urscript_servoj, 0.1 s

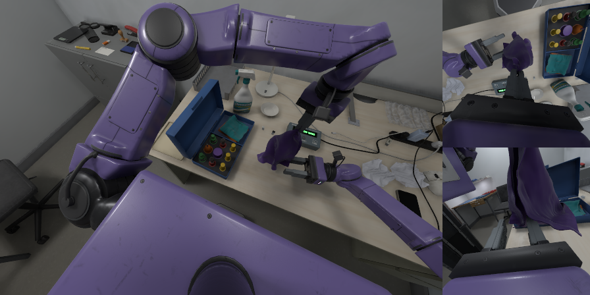R joints 52 63 97 100 145 75 -128, 399 -115 171, -22 97 -5, 97 22 -12, 43. L joints 119 1 76 76 90 106 -162, 453 -83 332, -5 2 -100, 33 94 0, 3. Torso joints 751. Base. Head 25 62. Camera 109 27 698, 43 20 -88, 42 -91 0
servoj([0.9071, 1.1052, 1.6976, 1.7428, 2.5319, 1.3167, -2.2424]) # right
rq_move(138) # right
servoj([2.0756, 0.0134, 1.3335, 1.3252, 1.5723, 1.8469, -2.8359]) # left
rq_move(248) # left
set_torso([0.751])
set_base([0.000, 0.000, 0.0000])
set_head([0.4347, 1.0822])

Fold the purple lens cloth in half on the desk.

servoj([0.9386, 1.1072, 1.6811, 1.7513, 2.5408, 1.3169, -2.1051]) # right
rq_move(146) # right
servoj([2.0757, 0.0132, 1.3335, 1.3250, 1.5724, 1.8471, -2.8373]) # left
rq_move(253) # left
set_base([0.000, 0.000, 0.0001])
